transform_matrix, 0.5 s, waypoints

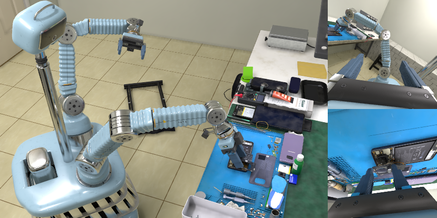R 542 -568 44, 35 -35 -87, 69 73 -1, 47. L 354 52 220, -38 -92 -8, -89 34 29, 94. Camera -70 -1319 1040, 30 72 -63, 91 -40 -3
right matrix: -0.634 0.688 0.353 0.542 0.595 0.726 -0.345 -0.568 -0.493 -0.009 -0.870 0.044; gripper: 0.047
left matrix: 0.242 -0.893 -0.380 0.354 -0.182 0.343 -0.922 0.052 0.953 0.292 -0.079 0.220; gripper: 0.094

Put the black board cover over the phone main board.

right matrix: -0.641 0.688 0.340 0.528 0.605 0.726 -0.328 -0.540 -0.472 -0.005 -0.882 0.040; gripper: 0.046
left matrix: 0.240 -0.893 -0.379 0.353 -0.181 0.343 -0.922 0.053 0.954 0.290 -0.079 0.221
